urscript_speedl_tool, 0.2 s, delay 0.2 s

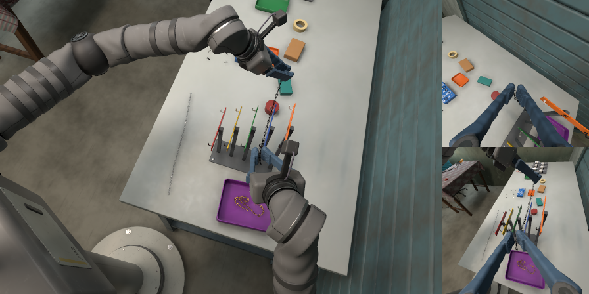R 129 652 274, -7 66 75, 99 0 10, 6. L 209 650 513, 71 69 13, 23 -5 -97, 5. Camera 1781, 5 91 41, 100 -6 0

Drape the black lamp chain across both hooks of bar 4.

speedl(in_tool([-0.075, -0.005, 0.047, 0.00, 0.00, 0.00]), a=5) # right
rq_move(255) # right
speedl(in_tool([-0.059, -0.014, 0.058, 0.00, 0.00, 0.00]), a=5) # left
rq_move(255) # left
